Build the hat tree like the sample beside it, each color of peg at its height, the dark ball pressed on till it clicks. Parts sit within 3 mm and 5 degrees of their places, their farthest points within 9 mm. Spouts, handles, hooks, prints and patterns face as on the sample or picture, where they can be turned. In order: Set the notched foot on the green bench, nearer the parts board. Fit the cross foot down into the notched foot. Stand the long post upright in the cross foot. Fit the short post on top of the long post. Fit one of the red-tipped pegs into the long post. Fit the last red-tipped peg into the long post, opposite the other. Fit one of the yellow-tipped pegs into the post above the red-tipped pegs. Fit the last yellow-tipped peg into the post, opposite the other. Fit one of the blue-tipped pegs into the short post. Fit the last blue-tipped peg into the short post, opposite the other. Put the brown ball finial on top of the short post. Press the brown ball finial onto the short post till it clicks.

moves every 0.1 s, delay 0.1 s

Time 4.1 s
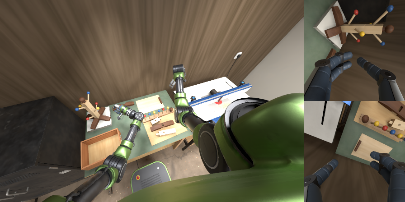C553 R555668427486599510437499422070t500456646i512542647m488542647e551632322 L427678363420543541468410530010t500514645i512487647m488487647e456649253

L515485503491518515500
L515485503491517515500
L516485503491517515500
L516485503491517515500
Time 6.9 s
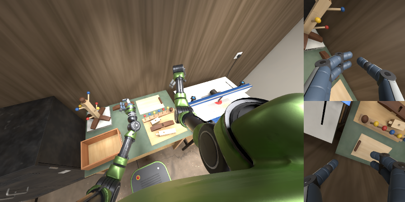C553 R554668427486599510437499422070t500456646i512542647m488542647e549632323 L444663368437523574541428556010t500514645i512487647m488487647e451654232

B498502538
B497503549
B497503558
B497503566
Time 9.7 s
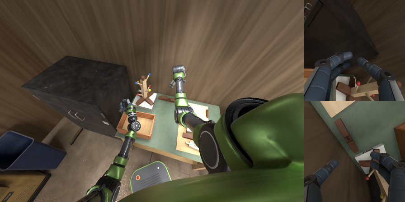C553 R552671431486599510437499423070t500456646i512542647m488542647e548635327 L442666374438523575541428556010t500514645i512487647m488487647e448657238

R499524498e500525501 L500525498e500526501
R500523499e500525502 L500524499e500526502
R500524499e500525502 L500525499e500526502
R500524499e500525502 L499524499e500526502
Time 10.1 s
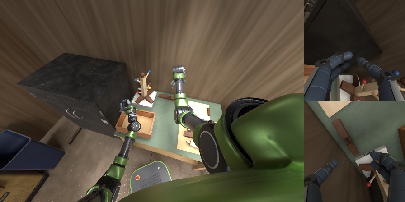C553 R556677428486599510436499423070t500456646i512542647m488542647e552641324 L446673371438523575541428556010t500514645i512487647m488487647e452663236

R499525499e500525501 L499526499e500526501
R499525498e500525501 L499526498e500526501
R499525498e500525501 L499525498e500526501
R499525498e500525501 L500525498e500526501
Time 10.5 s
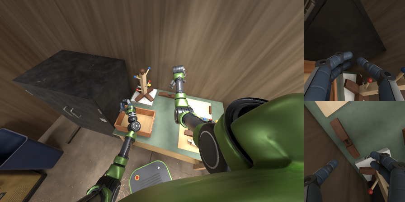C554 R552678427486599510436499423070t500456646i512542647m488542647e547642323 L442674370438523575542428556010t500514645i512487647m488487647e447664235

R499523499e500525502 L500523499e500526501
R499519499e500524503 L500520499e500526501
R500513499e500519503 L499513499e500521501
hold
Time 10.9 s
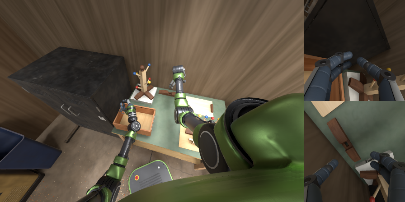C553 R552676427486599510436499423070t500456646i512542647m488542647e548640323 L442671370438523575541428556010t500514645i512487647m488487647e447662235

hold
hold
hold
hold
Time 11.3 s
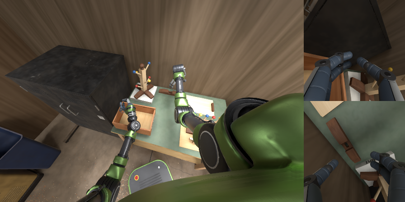C553 R554675427486599510437499423070t500456646i512542647m488542647e550640323 L444670370438523575541428556010t500514645i512487647m488487647e450662234

hold
R500502500500498499500
R502506501501496498500
R505514504502493495500
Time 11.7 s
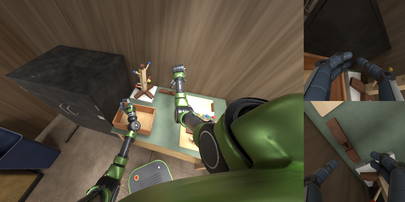C553 R554676428487599510438500421070t500456646i512542647m488542647e550640323 L444670370438523575541428556010t500514645i512487647m488487647e450662234

R508522507504489493500
R511530511505485490500
R513536512506482489500
R514539512506481488500
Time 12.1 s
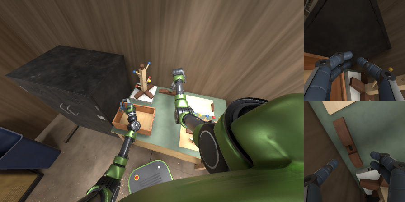C553 R558686432495599513452509413070t500456646i512542647m488542647e550640322 L444670370438523575541428556010t500514645i512487647m488487647e450662234

R513540511506482488500
R511536509505486490500
R507531506504489493500
R504522504503493496500
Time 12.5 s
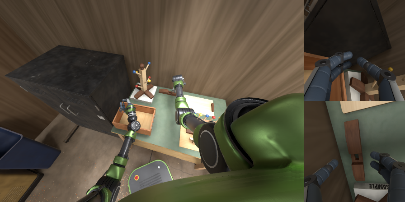C553 R562699435504598519471519406070t500456646i512542647m488542647e551641322 L444670370438523575541428556010t500514645i512487647m488487647e450662234

R502515501
R500508500501499499500
hold
hold
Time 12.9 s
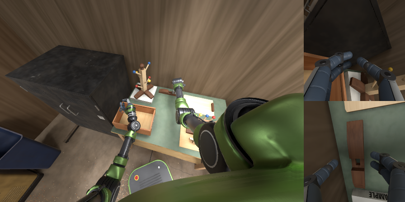C553 R563703436505598520474521406070t500456646i512542647m488542647e552640322 L444670370438523575541428556010t500514645i512487647m488487647e450662234

hold
hold
R500502499
R500507500
R501515501
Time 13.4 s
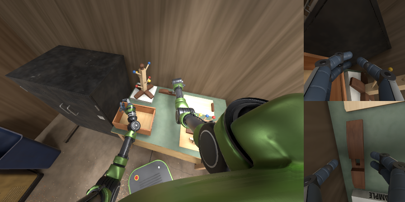C553 R563704436505598520474521406070t500456646i512542647m488542647e552640323 L444670370438523575541428556010t500514645i512487647m488487647e450662234

R501522502
R501527502
R500528502
R500523501
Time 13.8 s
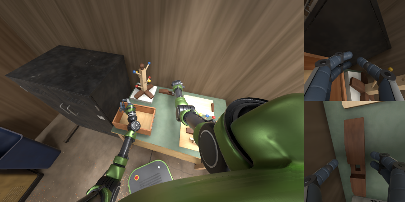C553 R563713438506598520474521406070t500456646i512542647m488542647e552636327 L444670370438523575541428556010t500514645i512487647m488487647e450662234

R500515500
R500507499
hold
R499499498
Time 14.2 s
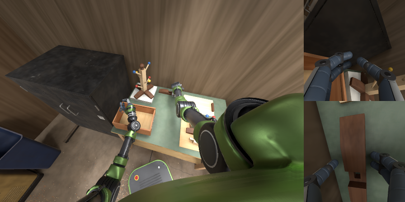C553 R563718438506598520474521406070t500456646i512542647m488542647e552633330 L444670370438523575541428556010t500514645i512487647m488487647e450662234

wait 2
Rt500505500i500495500m500495500
hold
Rt500505500i500495500m500495500
Rt500505500i500495500m500495500
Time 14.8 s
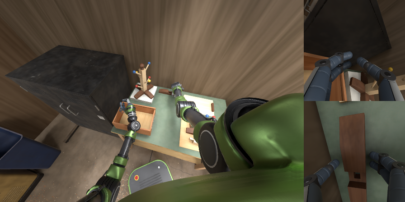C553 R563718438505598520474521406063t500459646i512539647m488539647e552633330 L444670370438523575541428556010t500514645i512487647m488487647e450662234

Rt500505500i500495500m500495500
Rt500505500i500495500m500495500
Rt500505500i500495500m500495500
Rt500505500i500495500m500495500
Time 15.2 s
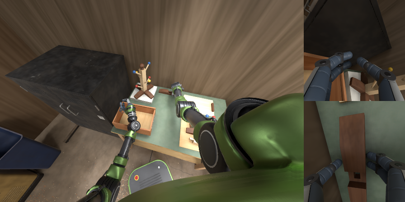C553 R563718438505598520474521406051t500465646i512533647m488533647e552634330 L444670370438523575541428556010t500514645i512487647m488487647e450662234

Rt500505500i500495500m500495500
Rt500506500i500495500m500495500
Rt500501500i500499500m500499500
Rt500514496i500490498m500490498
Rt500527490i500480494m500480494
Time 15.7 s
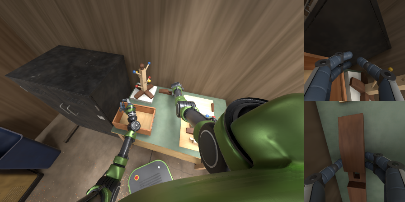C553 R563718438505598520474521406044t500469646i512530647m488530647e552633330 L444670370438523575541428556010t500514645i512487647m488487647e450662234

Rt500535484i500472490m500472490
Rt500533485
Ri500471490m500471490
Ri500470489m500470489
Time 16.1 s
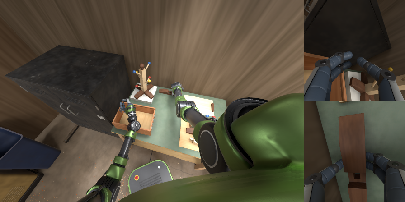C553 R563718438505598520474521406039t500473644i512529647m488529647e552633330 L444670370438523575541428556010t500514645i512487647m488487647e450662234

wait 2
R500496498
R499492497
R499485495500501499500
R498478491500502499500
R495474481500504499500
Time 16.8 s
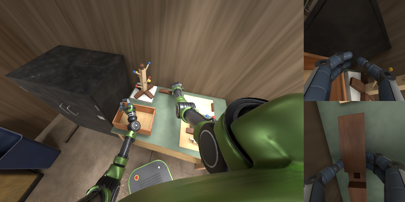C553 R563715437506598520473521406039t500473644i512529647m488529647e552637326 L444670370438523575541428556010t500514645i512487647m488487647e450662234

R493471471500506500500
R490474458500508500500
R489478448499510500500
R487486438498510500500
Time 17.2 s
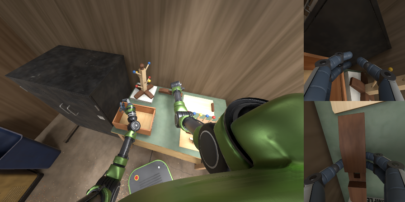C553 R561706427508598519466521408020t500483641i512520644m488520644e549648311 L443670369438523575541428556010t500514645i512487647m488487647e450662234

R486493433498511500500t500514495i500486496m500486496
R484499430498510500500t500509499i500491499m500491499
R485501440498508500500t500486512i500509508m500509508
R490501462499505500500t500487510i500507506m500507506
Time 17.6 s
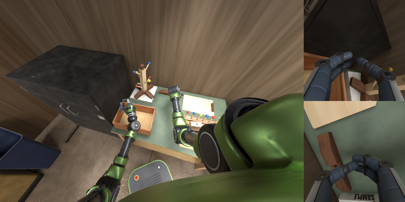C553 R556704405510598517456519412000t500500636i512505641m488505641e547658292 L444670370438523575541428556010t500514645i512487647m488487647e450662235

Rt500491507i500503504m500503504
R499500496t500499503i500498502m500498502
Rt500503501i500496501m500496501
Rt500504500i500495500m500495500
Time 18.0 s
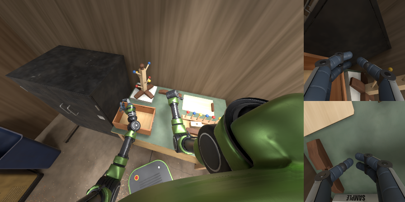C553 R554700400511598516452519414002t500490645i512509647m488509647e545654290 L442666373439523576542428556010t500514645i512487647m488487647e447657238

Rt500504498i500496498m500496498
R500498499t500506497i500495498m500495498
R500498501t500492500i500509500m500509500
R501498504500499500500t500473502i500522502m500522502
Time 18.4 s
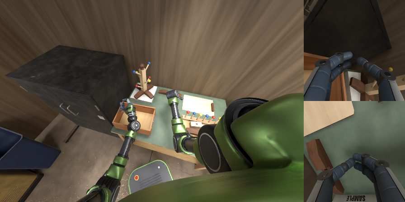C553 R554704399510598516453519414000t500494644i512505646m488505646e547659289 L444670370438523575541428556010t500514645i512487647m488487647e450662235

R502498508t500463502i500536501m500536501
R503497513500498500500i500530500m500530500
R504496519499497501500
R505495524499495501500t500494499
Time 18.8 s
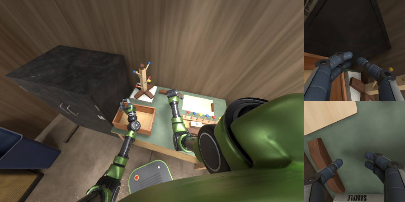C553 R555704402510598515454518413062t500459646i512538647m488538647e547657293 L444671370438523575541428556010t500514645i512487647m488487647e450662235

R506495528499495501500
R507496530499494501500
R507496532498494501500
R507497532498494501500
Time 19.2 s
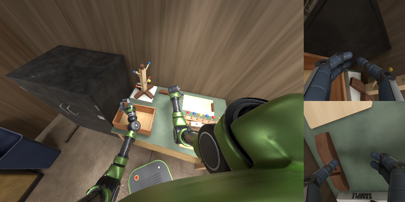C553 R557703412508599514460516410070t500456645i512543647m488543647e548653303 L444670370438523575541428556010t500514645i512487647m488487647e450662235

R507497532498494501500
R507497531499494501500
R507497531499494502500
R506498529499494502500
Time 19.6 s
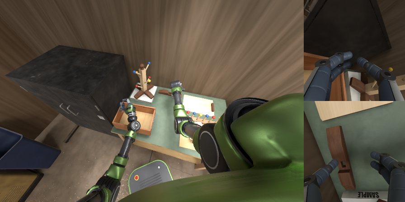C553 R560703423506599512466513407070t500456645i512543647m488543647e550646315 L444671370438523575541428556010t500514645i512487647m488487647e450662235

R506498526499495501500
R505499521499496501500
R504499515500497501500
R502500510500498501500
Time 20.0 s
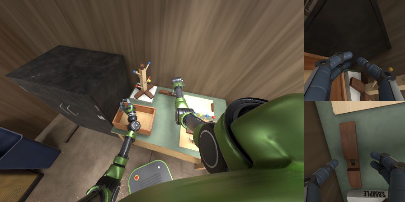C553 R562703432503599510471511405070t500456645i512543647m488543647e552639324 L444671370438523575541428556010t500514645i512487647m488487647e450662234

R501501505500498500500
R500501502
hold
hold
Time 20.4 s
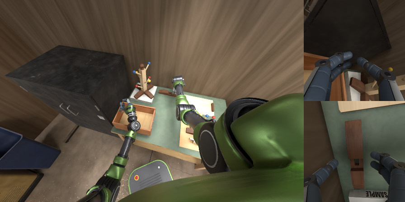C553 R562703435503599510473510404070t500456645i512543647m488543647e552637326 L444670370438523575541428556010t500514645i512487647m488487647e450662234

hold
R499503498
R499509498
R499517499
R499524499
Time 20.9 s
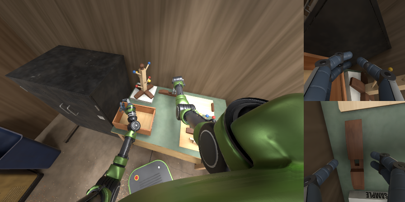C553 R562705435503599510473510404070t500456645i512543647m488543647e552637327 L444670370438523575541428556010t500514645i512487647m488487647e450662234

R500528500501501500500
R500528500
R500523500
R500516500500500500500
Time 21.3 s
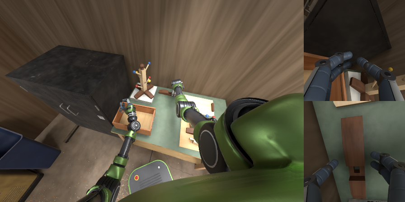C553 R562715435503599510473511404070t500456645i512543647m488543647e552631332 L444670370438523575541428556010t500514645i512487647m488487647e450662234

R499508498
hold
hold
R500498498
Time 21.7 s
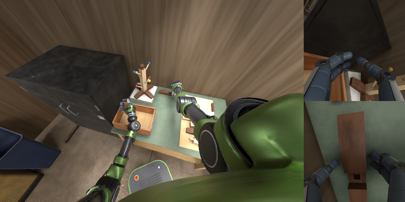C553 R562719435503599510473510404070t500456645i512543647m488543647e552629334 L444670370438523575541428556010t500514645i512487647m488487647e450662234

hold
hold
hold
Rt500505500i500495500m500495500
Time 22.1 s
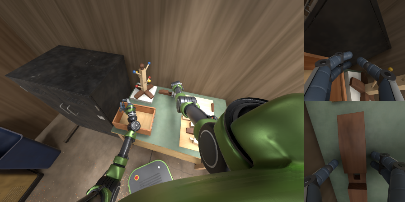C553 R562719436503599510473510404070t500456645i512543647m488543647e552628335 L444670370438523575541428556010t500514645i512487647m488487647e450662234

hold
Rt500505500i500495500m500495500
Rt500505500i500495500m500495500
Rt500505500i500495500m500495500
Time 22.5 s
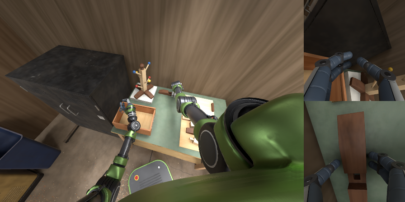C553 R562719436503599510473510404059t500461645i512537647m488537647e552628334 L444670370438523575541428556010t500514645i512487647m488487647e450662234

Rt500505500i500495500m500495500
Rt500505500i500495500m500495500
Rt500505500i500495500m500495500
Rt500505500i500495500m500495500
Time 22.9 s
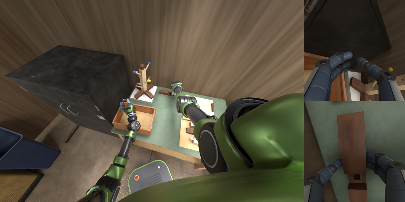C553 R562719436503599510473510404047t500467645i512532647m488532647e552628334 L444670370438523575541428556010t500514645i512487647m488487647e450662234

Rt500505500i500495500m500495500
Rt500505500i500495500m500495500
Rt500507499i500495499m500495499
Rt500520494i500485496m500485496
Rt500531486i500475491m500475491
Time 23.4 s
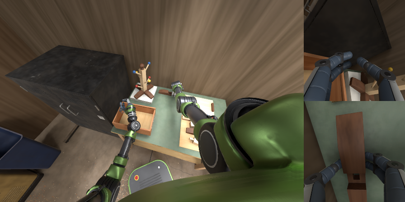C553 R562719436503599510473510404041t500471646i512529647m488529647e552628334 L444670370438523575541428556010t500514645i512487647m488487647e450662234

Rt500534484i500473490m500473490
Rt500533485i500471490m500471490
hold
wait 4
R500497497
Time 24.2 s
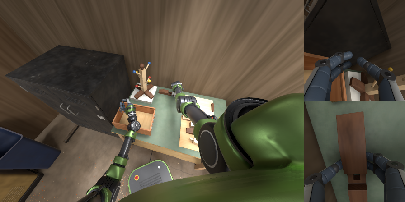C553 R562719436503599510473510404039t500473644i512529647m488529647e552628334 L444670370438523575541428556010t500514645i512487647m488487647e450662234

hold
hold
hold
hold
R499495498
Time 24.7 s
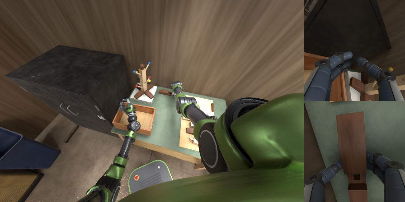C553 R562719435503599510473510404039t500473644i512529647m488529647e552629334 L444670370438523575541428556010t500514645i512487647m488487647e450662234

R499492497
R498489496
R498487494
R497487491
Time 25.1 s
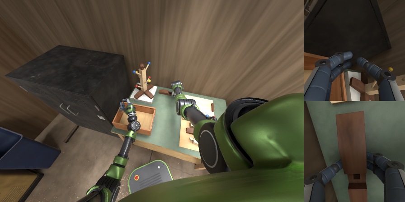C553 R562717435503599510473510404039t500473644i512529647m488529647e552631332 L443670370438523575541428556010t500514645i512487647m488487647e450662234

R497487489
R497489488
R497491489
R498494492
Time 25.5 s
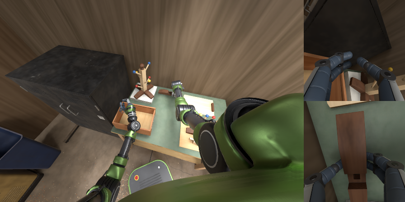C553 R561713431503599510473510404039t500473644i512529647m488529647e552639324 L443670370438523575541428556010t500514645i512487647m488487647e450662234

hold
hold
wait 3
R500498499
R500498500
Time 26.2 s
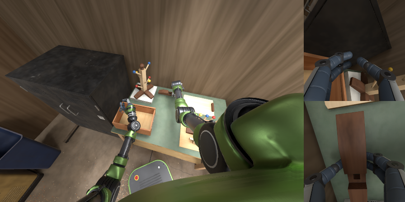C553 R561713431503599510473510404039t500473644i512529647m488529647e552639323 L444670370438523575541428556010t500514645i512487647m488487647e450662234

hold
hold
hold
R498496495
R496493490500502500500
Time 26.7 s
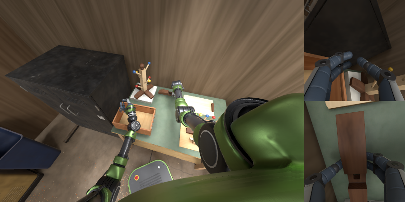C553 R561713431503599510473510404039t500473644i512529647m488529647e552639324 L444670370438523575541428556010t500514645i512487647m488487647e450662234

R494489481500504500500
R492486471500507500500
R491484457500510500500t500531487i500470489m500470489
R489484446499512500500
